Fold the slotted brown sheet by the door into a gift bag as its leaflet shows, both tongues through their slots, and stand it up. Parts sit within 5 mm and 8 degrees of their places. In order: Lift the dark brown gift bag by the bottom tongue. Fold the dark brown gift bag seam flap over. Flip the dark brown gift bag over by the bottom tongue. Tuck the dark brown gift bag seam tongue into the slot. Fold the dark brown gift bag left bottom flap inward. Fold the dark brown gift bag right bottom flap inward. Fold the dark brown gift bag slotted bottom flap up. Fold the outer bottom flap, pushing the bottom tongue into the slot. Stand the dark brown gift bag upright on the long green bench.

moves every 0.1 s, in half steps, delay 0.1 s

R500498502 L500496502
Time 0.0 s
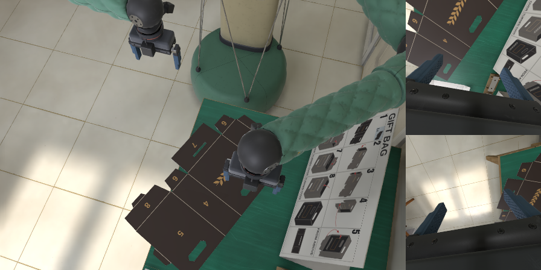C566 R461735412500600500595500470110e358695484 L523735320500600500595500470110e627697392

R500492502 L500492502
R500478502e503488494 L500478504e484488494
R502462504e503470494 L502462504e484470494
R502448504e503462494 L502446504e484462494
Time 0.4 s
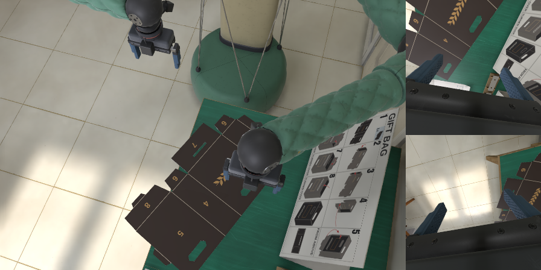C566 R461732412500600500595500470110e358694484 L523733320500600500595500470110e627695392

R502448504e505464492 L502448504e482466494
R500452502e505468492 L500454502e480466494
R500462500e503472492 L500462500e480472494
R500466500e503474494 L500464502e483474492
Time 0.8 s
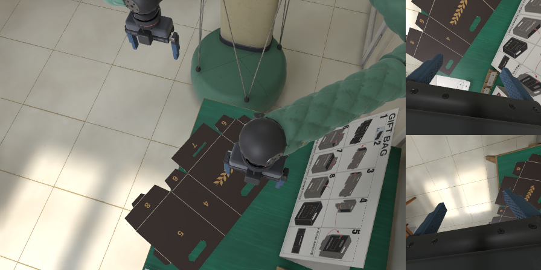C566 R461722413500600500595500470110e358684484 L524723321500600500595500470110e627686392

R500464502e503472494 L500464502e484470494
R500470504e503476494 L500470504e484474494
Re503490494 Le485490492
hold
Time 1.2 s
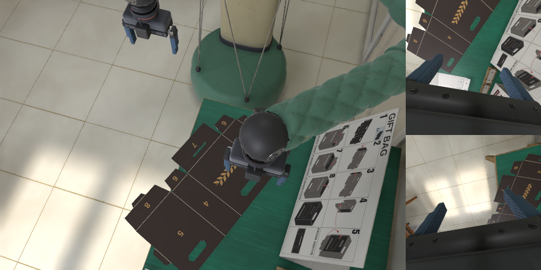C566 R461716413500600500595500470110e358677484 L523716321500600500595500470110e627678392

hold
hold
hold
hold
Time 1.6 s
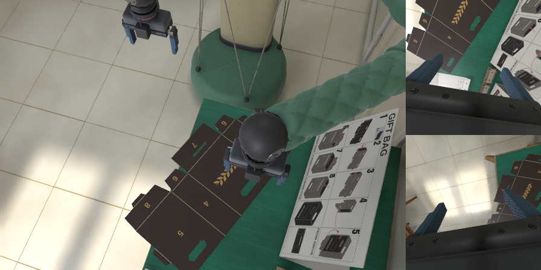C566 R461716412500600500595500470110e358676484 L523717320500600500595500470110e627678392

B500498502
B500494504
B500491507
B500487510
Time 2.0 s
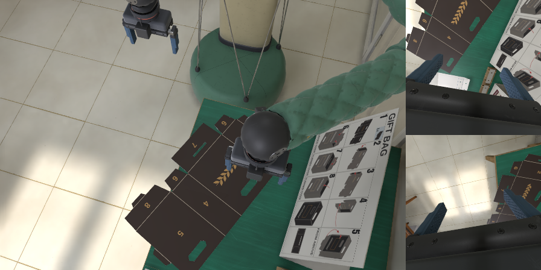C566 R461716412500600500596500470110e357676483 L524717321500600500596500471110e627678393

B501483513
B501480516
B501477519
B501474521
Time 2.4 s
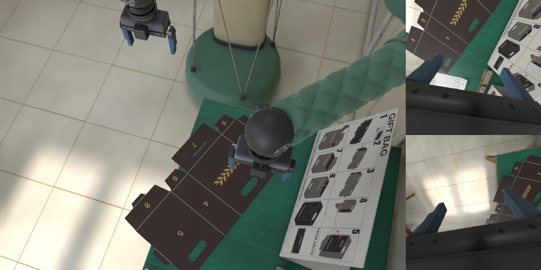C566 R459716411500600500597500475110e352676476 L527717323500600500597500475110e627678400

L500496502 B501470524
B501467526
B502463529
B502461530
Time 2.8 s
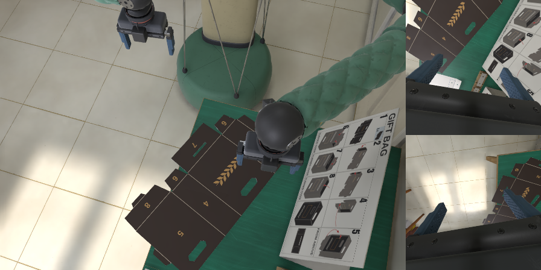C566 R458716410500600500598500482110e347676469 L531717326500600500598500482110e626678408

B502457533
B502455536
B503452538
B503449539
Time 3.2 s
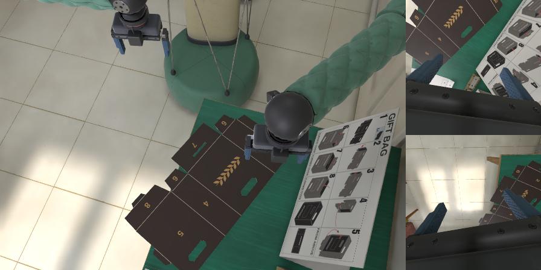C566 R455716407500600500600500492110e339676455 L536717331500600500600500492110e622678422

B503448541
B503444544
B503442546
B504441547
